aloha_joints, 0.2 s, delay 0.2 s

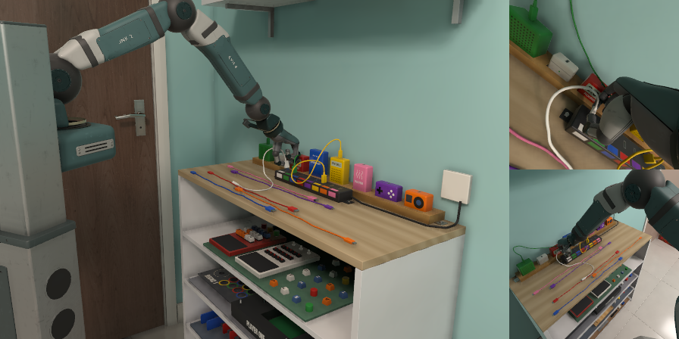R joints 32 56 86 -2 3, 644 -348 44, 8 -1 -100, 82 -57 7, 5, tips 18 32 107, 18 59 108, 6 45 65. Torso joints 712. Base. Camera -671 -816 376, 89 39 -24, 41 -91 1
[0.563, 0.970, 1.497, -0.039, 0.056, 0.05, 0.018, 0.032, 0.107, 0.018, 0.059, 0.108, 0.006, 0.045, 0.065, 0.712, 0.000, 0.000, 0.000]

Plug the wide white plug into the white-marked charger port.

[0.565, 0.979, 1.493, -0.045, 0.054, 0.00, 0.018, 0.036, 0.105, 0.019, 0.055, 0.106, 0.006, 0.045, 0.065, 0.712, 0.000, 0.000, 0.000]
